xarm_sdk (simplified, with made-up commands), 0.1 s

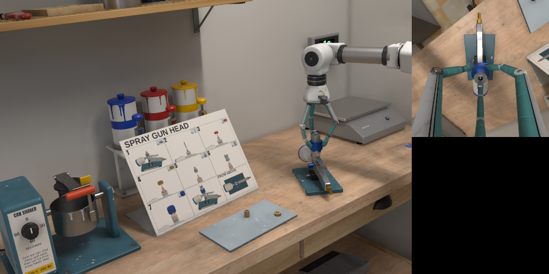R 647 -399 1027, 1 1 -100, 94 34 1, 38, tips 0 -25 199, 21 13 199, -22 13 200. Base. Camera -165 798 1569, 71 -62 -33, -68 -73 -8
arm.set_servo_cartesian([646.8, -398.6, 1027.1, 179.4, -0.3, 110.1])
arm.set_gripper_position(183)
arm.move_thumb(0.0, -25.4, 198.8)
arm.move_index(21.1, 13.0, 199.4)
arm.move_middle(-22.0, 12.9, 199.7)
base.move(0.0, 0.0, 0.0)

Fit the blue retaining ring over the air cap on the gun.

arm.set_servo_cartesian([646.4, -399.0, 1027.5, 179.4, 0.1, 121.6])
arm.set_gripper_position(187)
arm.move_thumb(0.0, -26.3, 198.9)
arm.move_index(22.1, 13.0, 199.4)
arm.move_middle(-23.0, 12.9, 199.7)
base.move(-0.2, 0.0, 0.0)
